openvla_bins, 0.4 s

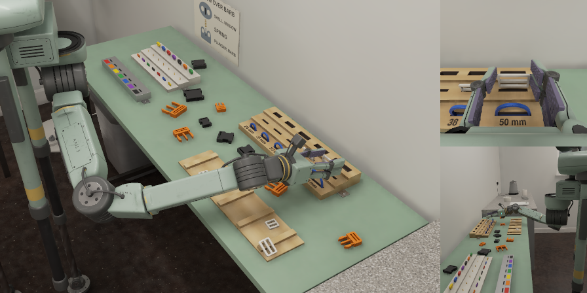R 270 33 1331, 82 -11 56, 53 52 -68, 56. Base. Camera 901, 0 -80 -60

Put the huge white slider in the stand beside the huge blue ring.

128 129 130 128 128 128 102 128 128 128
